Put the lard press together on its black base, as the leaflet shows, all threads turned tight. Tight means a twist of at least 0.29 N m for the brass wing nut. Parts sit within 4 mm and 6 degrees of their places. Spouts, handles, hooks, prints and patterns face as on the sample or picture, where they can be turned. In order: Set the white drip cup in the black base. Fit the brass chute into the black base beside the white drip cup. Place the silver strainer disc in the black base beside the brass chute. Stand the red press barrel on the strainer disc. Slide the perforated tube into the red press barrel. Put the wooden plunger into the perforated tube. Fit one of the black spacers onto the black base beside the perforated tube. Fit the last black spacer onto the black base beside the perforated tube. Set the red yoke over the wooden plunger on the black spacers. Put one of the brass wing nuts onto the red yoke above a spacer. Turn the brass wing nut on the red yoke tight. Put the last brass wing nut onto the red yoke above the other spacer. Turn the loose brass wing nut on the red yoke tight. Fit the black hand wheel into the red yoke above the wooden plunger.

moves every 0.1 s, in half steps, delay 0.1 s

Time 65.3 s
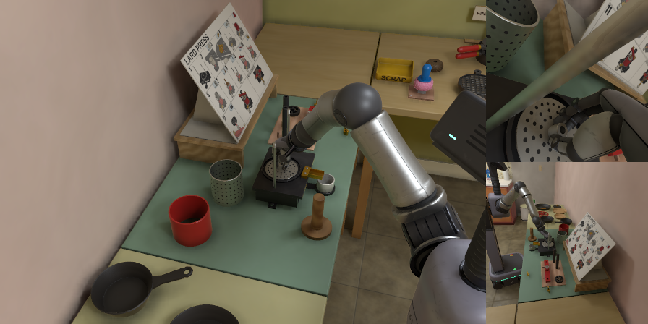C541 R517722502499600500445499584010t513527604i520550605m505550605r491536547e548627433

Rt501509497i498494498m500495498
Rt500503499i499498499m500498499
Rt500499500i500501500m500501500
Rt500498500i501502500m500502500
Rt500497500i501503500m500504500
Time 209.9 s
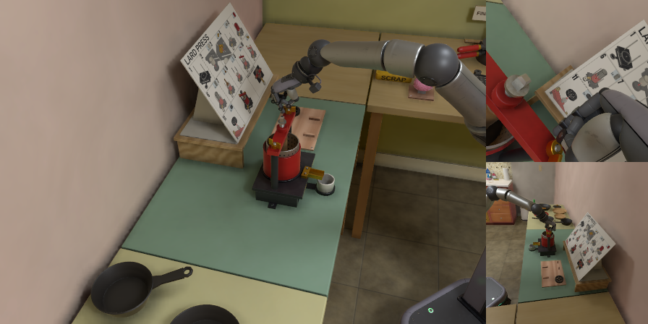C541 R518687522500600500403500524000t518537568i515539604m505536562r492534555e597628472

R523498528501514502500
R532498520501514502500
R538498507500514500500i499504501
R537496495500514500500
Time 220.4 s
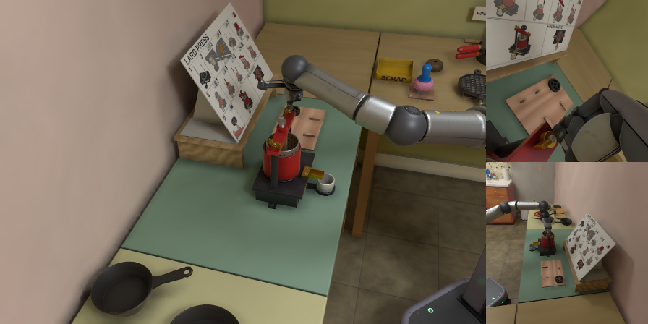C541 R525688525499600501521500598000t518537568i515543605m505536562r492534555e583658458

R526496486499534498500i499498499
hold
hold
Ri499500500
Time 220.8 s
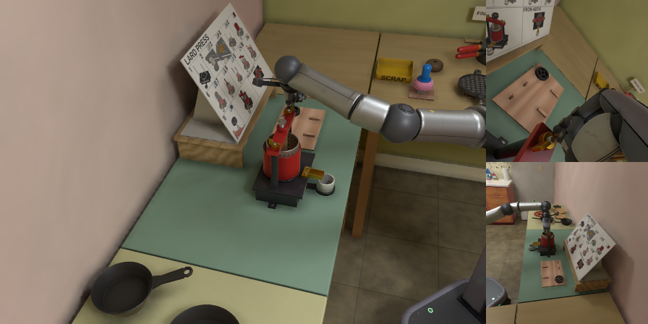C541 R526688525499600501538500593000t518537568i515540605m505536562r492534555e582658460

hold
R518494487499500498500i499500500
R508490497499488498500i499499499
R497486507499472498500
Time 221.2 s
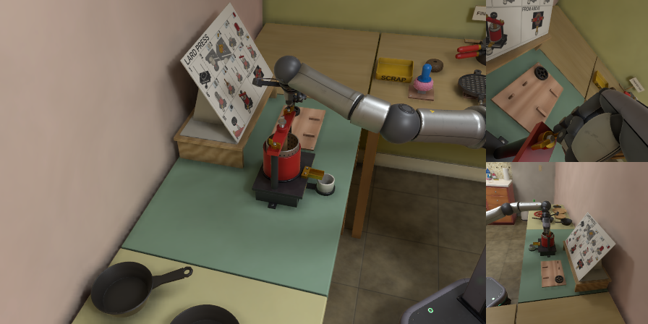C541 R525688525499600501537500593000t518537568i514542605m505536562r492534555e582658461

R495486508499460498500
R497488507500456500500i498502500e506492484
R498498504500456500500
R498500501500456500500i500498499
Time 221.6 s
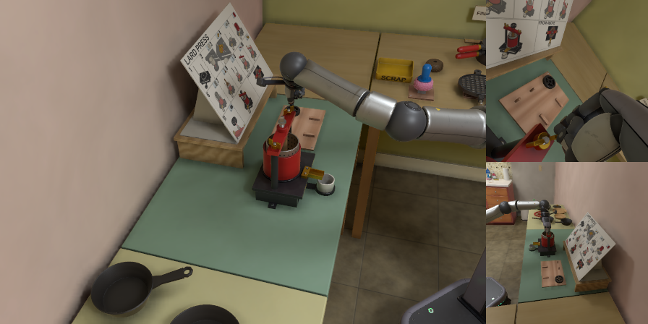C541 R525686526500600500514500599000t518537568i514542605m505536562r492534555e583656458

R500498500500454500500i500500501
R502496499501454502500
R503496501501454502500i500499500
R502498499501456502500
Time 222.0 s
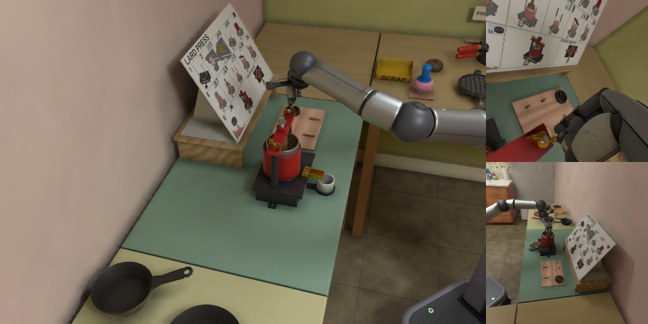C541 R524686526500600500486500599000t518537568i514543605m505536562r492534555e586652454

R502498499500456500500
R502498499500456500500i500499500e517470497
R503496501500454500500i500499500
R503498501500454500500
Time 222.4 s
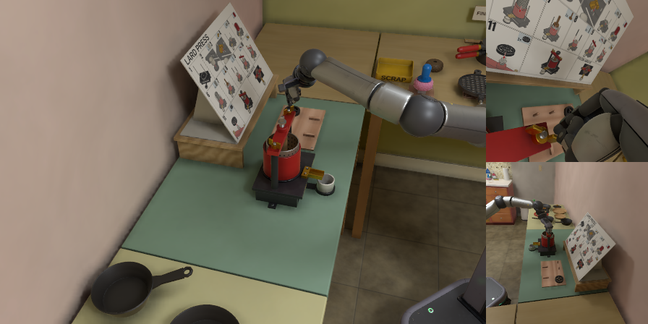C541 R524686526500600500460500592000t518537568i514541605m505536562r492534555e589646453

R502498499500454500500
R502498499500456500500
R502496499501456502500
R503498501501456502500
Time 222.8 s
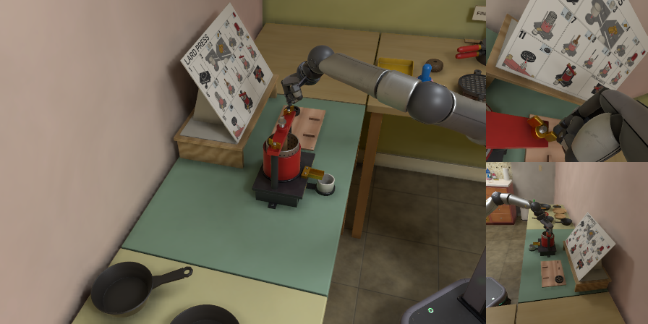C541 R524686526500600500436500577000t518537568i514540605m505536562r492534555e593638457

R503498501501454502500e518458536
R502498499500454500500
R500496500500454500500
R500498500500454500500
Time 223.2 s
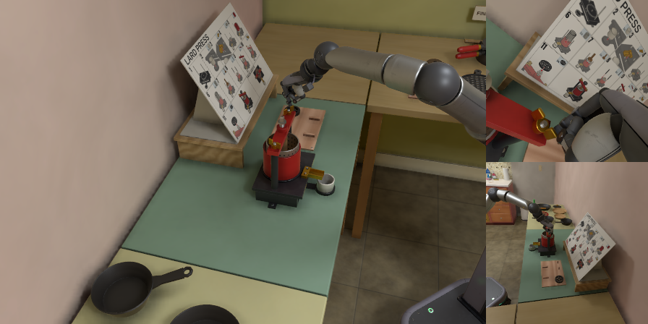C541 R524686526499600500417500556000t518537568i514540605m505536562r492534555e596631463

R502498499500454500500
R502498499500454500500
R502498499500456500500
R502498499500456500500
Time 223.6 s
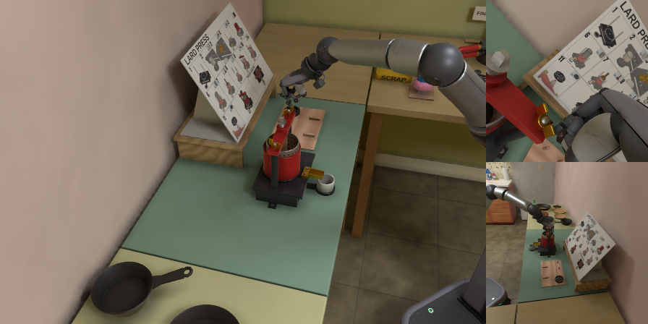C541 R524686526500600500405500530000t518537568i514540605m505536562r492534555e600625473

R501498497500454500500
R501498497500454500500e506494551
R501498497500454500500
R502498499500456500500
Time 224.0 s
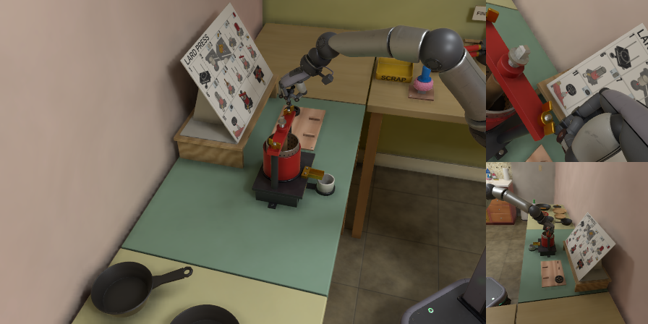C541 R524686526500600500400500503000t518537568i514540605m505536562r492534555e601623482

R502498499500456500500
R500498500501456502500
R500498500501454502500
R501498497500454500500
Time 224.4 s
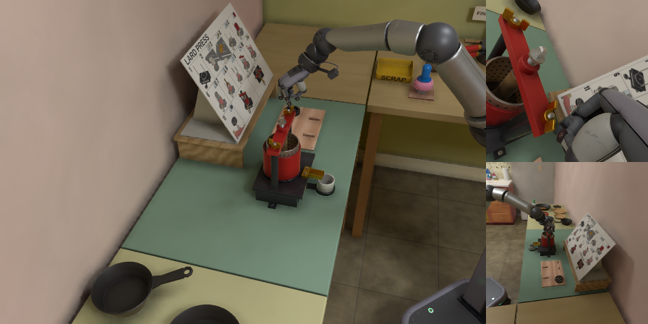C541 R524686526500600500403500475000t518537568i514540605m505536562r492534555e602624491

R501498497500454500500
R501500497500456500500
R502504496500456500500e485528536
R503508493500458500500
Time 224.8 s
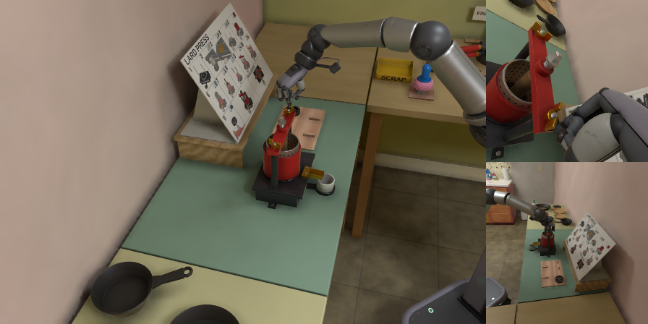C541 R523686526500600500414500449000t518537568i514540605m505536562r492534555e601628499

R505508490500472500500
R509504487
R512500485500500500500
R514500484
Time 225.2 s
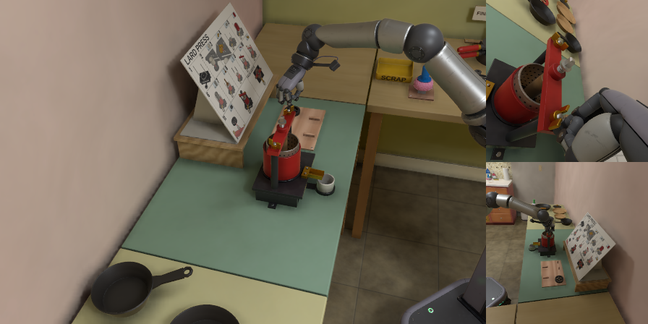C541 R524687525499600500423500436000t518537568i514540605m505536562r492534555e600629500

R514500481499504498500
R517500478499504498500
R517502475499504498500
R520502471
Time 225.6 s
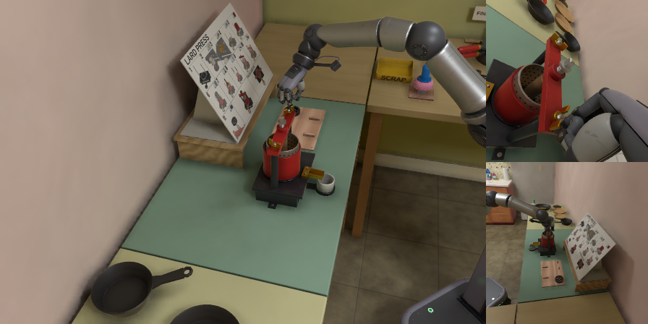C541 R524687525499600500421499439000t518537568i514542605m505536562r492534555e601627499

R522504467499502498500i501497499
R523504464499502498500
hold
R520504464i501496499
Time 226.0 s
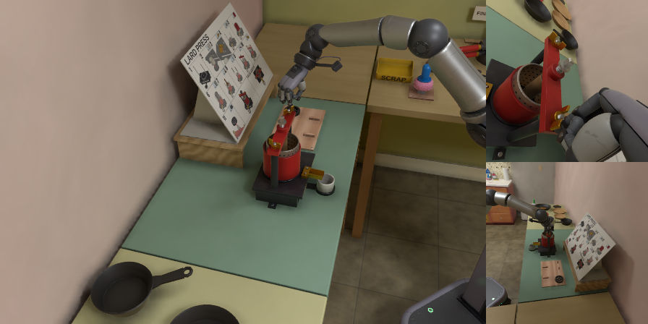C541 R525687525499600500419499441000t518537568i514543606m505536562r492534555e603625497

Ri501494498
Ri501493498
Ri501494498
R518504465
R508498483i501493498
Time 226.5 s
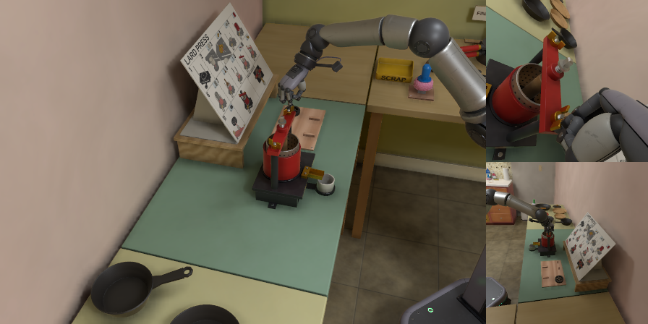C541 R525687525499600500419499442000t518537568i514542605m505536562r492534555e603625497

R500494500i501493498
R499498503i501493498
R499502498
R505504492501502502500i501495498
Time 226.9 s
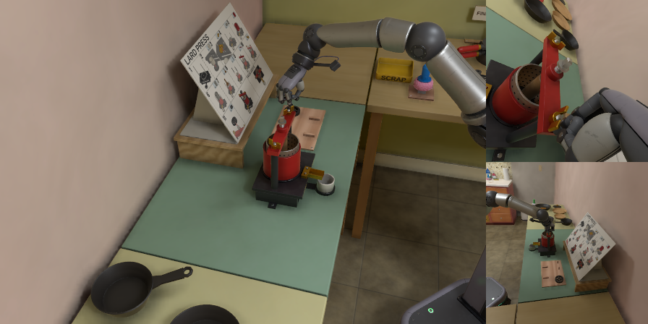C541 R524687525500600499420500440000t518537568i515538604m505536562r492534555e600629500

R510504486500504500500
R514502484500506500500
R516502480500506500500i500498499
R517502478500506500500
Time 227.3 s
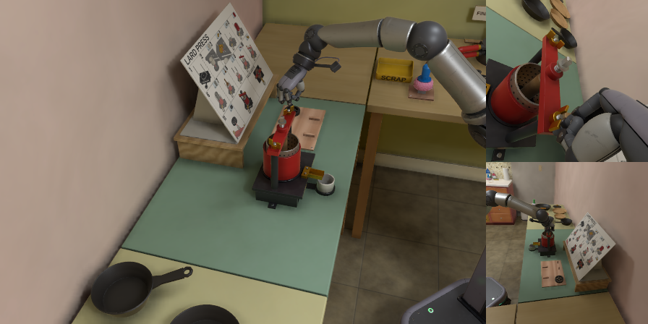C541 R524687525499600500418499443000t518537568i515539604m505536562r492534555e602627499

R517502475499506498500i501498499e505488478
R518502472499506498500
R517504468499506498500i501497499
R520504464499506498500i500498500
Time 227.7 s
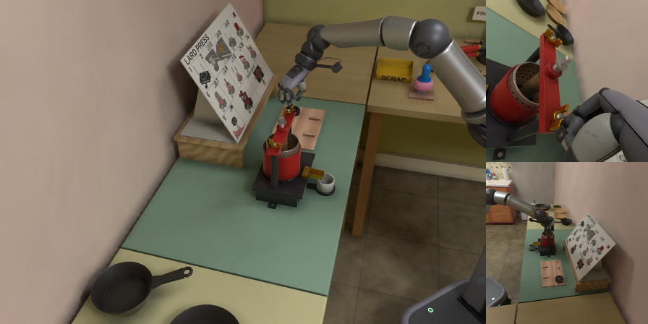C541 R525687525499600500415499447000t518537568i514541605m505536562r492534555e602625496

R520504461499504498500
Ri501494498
R518504460i502492497
R518504460498498497500i502491497
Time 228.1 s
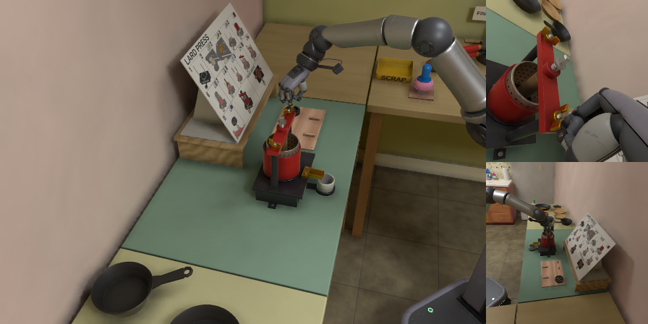C541 R525687525499600500414499450000t518537568i514543605m505536562r492534555e603624494

hold
Ri502492497
Ri502491497
R520504464499492498500
R519504467499488498500
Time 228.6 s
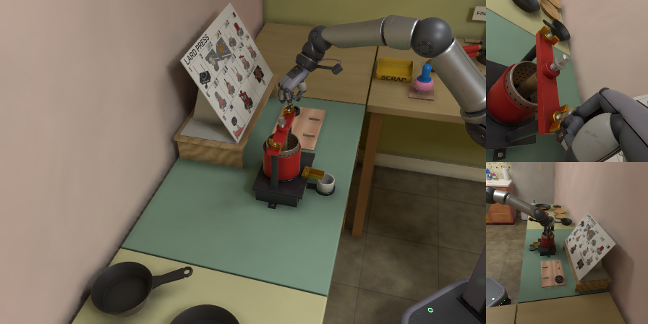C541 R525687525499600500413499450000t518537568i514542605m505536562r492534555e603624494

R521504466499484498500i502491496
R521504463499484498500i502490496
hold
R508492490501500502500
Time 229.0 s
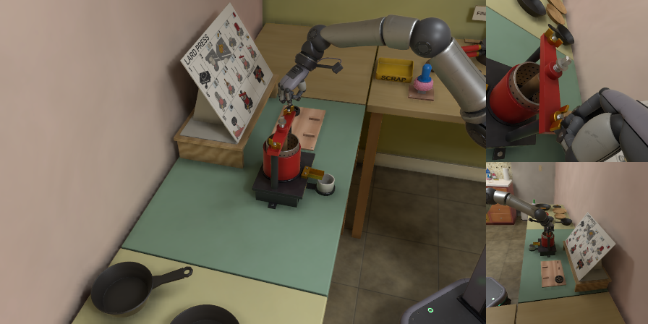C541 R525687525499600500417499445000t518537568i514542605m505536562r492534555e603625496

hold
Ri502490496
R509494487500500500500i502489496
hold
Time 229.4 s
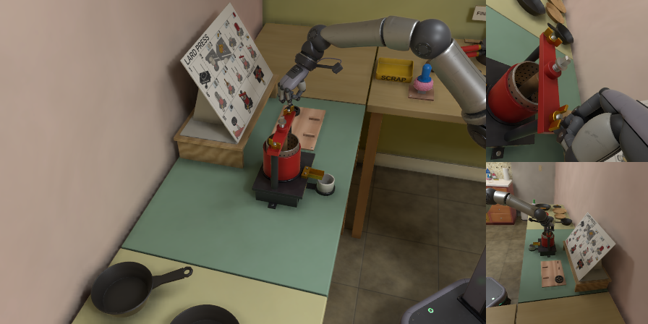C541 R524687525498600501416499446000t518537568i515541605m505536562r492534555e602625497

R511490484i501490496
R514476484
R516462488
R513452487
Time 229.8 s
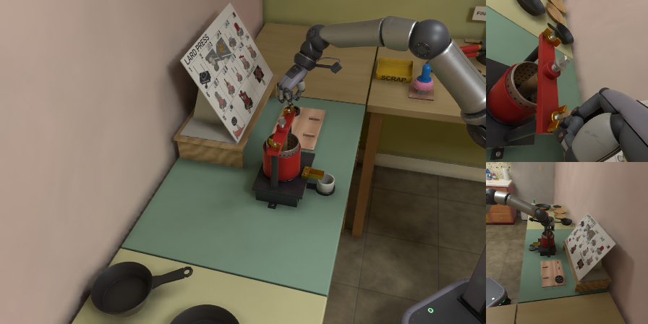C541 R524685525499600501416499446000t518537568i515539604m505536562r492534555e603625496

R511452488i501492497
Ri501494497
Ri499500500
R498500504i499503501
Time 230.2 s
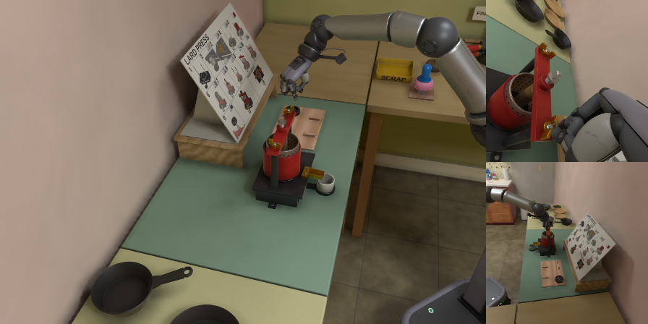C541 R526679524498600501416499445000t518536568i516534602m505536562r492534555e604624496

Ri499505502
hold
Ri499504501
Ri500501501
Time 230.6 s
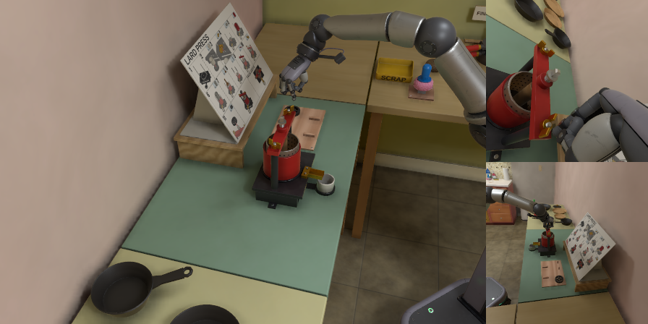C541 R525679524498600501416499446000t518537568i515538604m505536562r492534555e604624496

R498504489
R492510477i500501500
R486518464499500498500i500502501
R482526457
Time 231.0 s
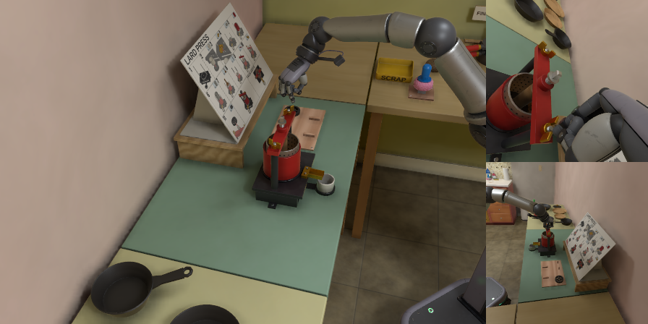C541 R524681521499600501416499446000t518537568i515539604m505536562r492534555e603624495

R486532466
R493538481501500497500
R491530494
R483516503500500500500
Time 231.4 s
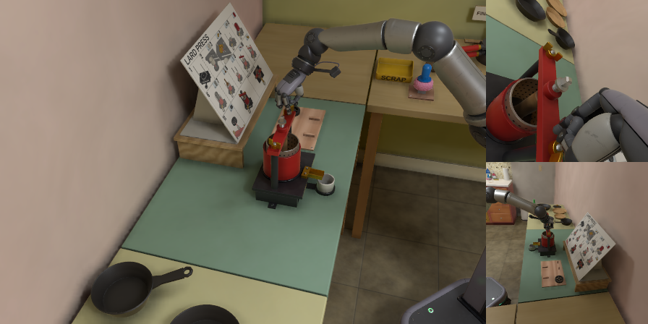C541 R522687517500600500416501446000t518537568i515540605m505536562r492534555e601626493

R478504509500496500500
R480500513500488500500
R489500512500488500500
Re489514509
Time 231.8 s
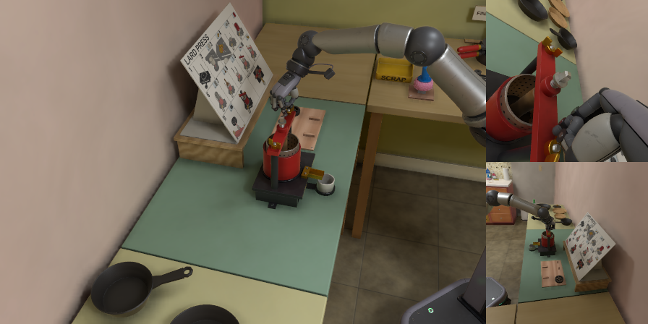C541 R519688518501600500419501441000t518537568i515538604m505536562r492534555e597630496

Ri499503501
R496498509501500502500
Ri499504501
Ri498504501
R495498515501512502500
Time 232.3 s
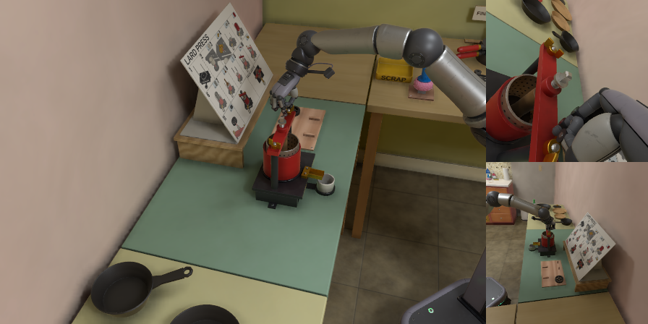C541 R519688518500600500420500440000t518537568i515538604m505536562r492534555e597630496

R492498521501526502500
R492498529501538502500
R491498534503542501500
R491498541503544501500
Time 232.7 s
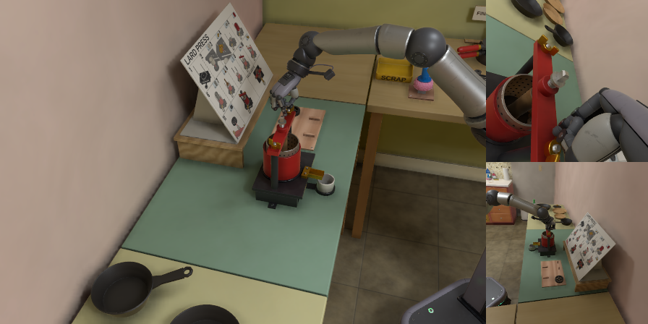C541 R519688518500600499412500453000t518537568i515538604m505536562r492534555e598628493

R492498548503544501500
R498504508500496500500i498505502 B500500500
R500504507
Ri498506502
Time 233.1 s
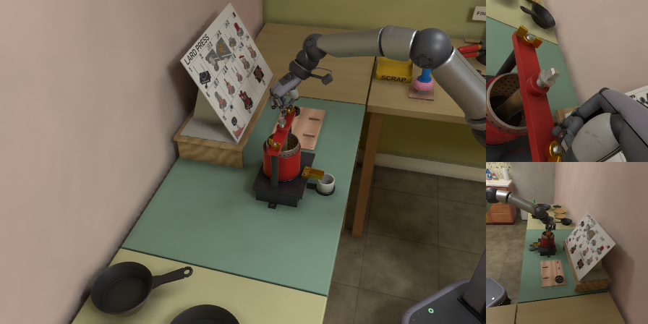C541 R518688518501600499407500464000t518537568i515538604m505536562r492534555e598627492

R499502510500496500500i498507502
hold
R498502511i498507502
R498490511
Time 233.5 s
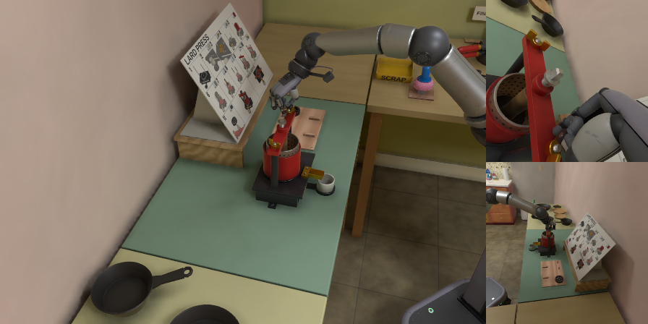C541 R519688518501600498409500459000t518537568i515538604m505536562r492534555e598628493

R498474508i498508502
R498460508i498508502
R498450508
R498460508i498506502
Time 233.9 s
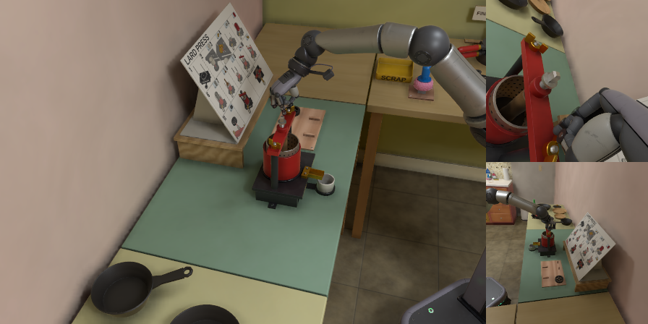C541 R518684519501600499409500459000t518537568i514544606m505536562r492534555e599627492

Ri499500500
Ri500497499
R502496496i501495499
Ri501496499
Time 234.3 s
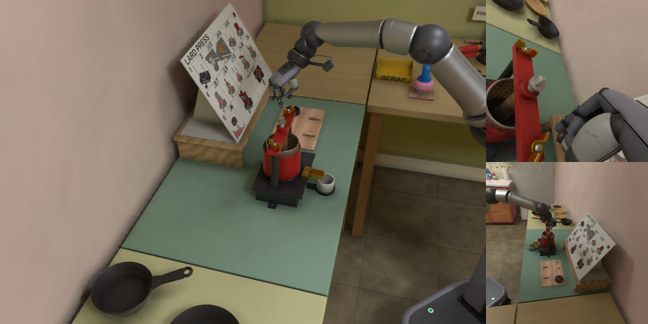C541 R518681519501600499409500460000t518537568i514543605m505536562r492534555e600626492

R504500500
R514508491
R524518482503500501500e513484480
R524532482e512486481
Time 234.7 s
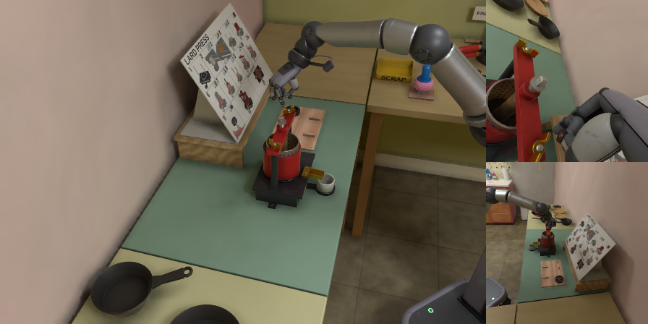C541 R519682519501600499409500460000t518537568i515540605m505536562r492534555e601625491

R516538488e504494491
R498532501501500502500e492508505
R483518511
R481504515500494500500
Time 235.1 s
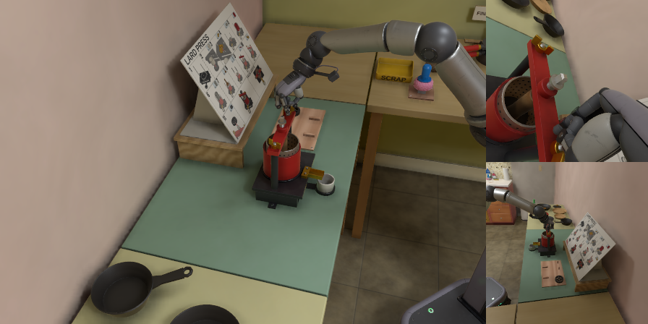C541 R521688517500600500409500460000t518537568i515540605m505536562r492534555e600625490

R485498514500488500500
R491498513
Ri499503501
hold
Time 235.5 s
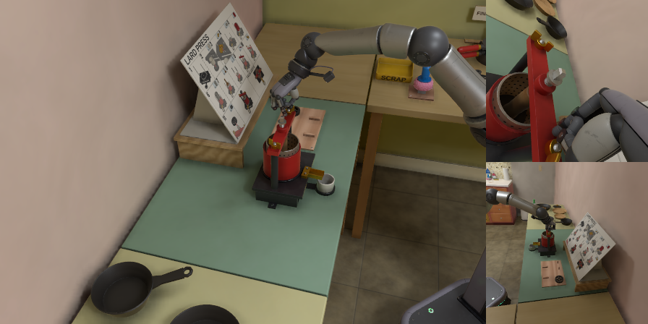C541 R519688518501600499411500454000t518537568i515537604m505536562r492534555e598628493

Ri499504501
Ri498505502
hold
R496496519501508502500
R495496527501518502500i498506502
R494496532503526501500i498505502
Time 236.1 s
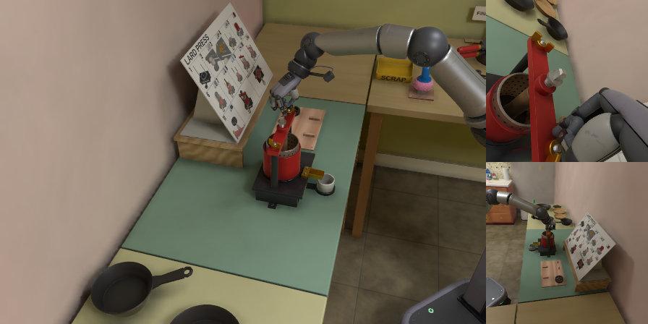C541 R519688518501600499410500456000t518537568i515537604m505536562r492534555e598628493

R493496538504528502500i498506502
R493496542504528502500i498506502
R494496546504528502500i497508502
R499504513498500501500 B500500500
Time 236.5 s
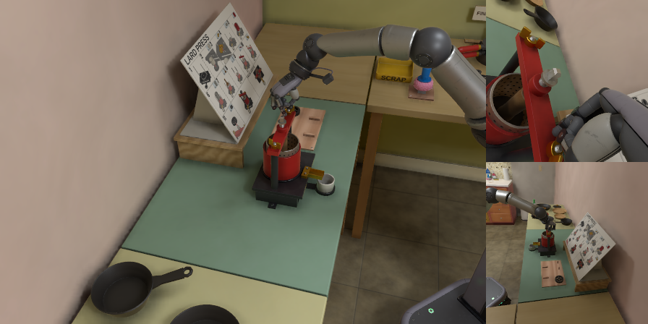C541 R519688518501600498405500470000t518537568i515537604m505536562r492534555e599627490

Ri497509503
Ri497508502
R498504511502498499500i497509502
Ri497510503
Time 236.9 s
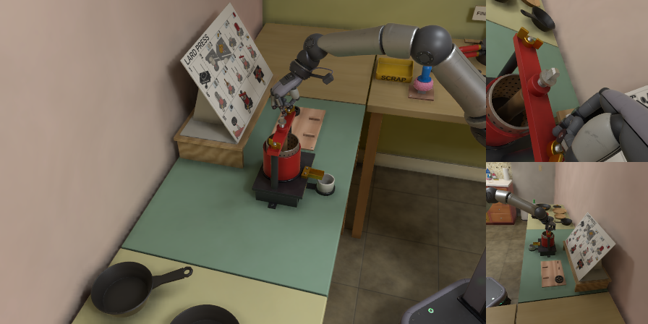C541 R519688518500600497405499468000t518537568i515538604m505536562r492534555e599627491

Ri496511503
R499494513i496512503
R497478514i497510503
R496464512
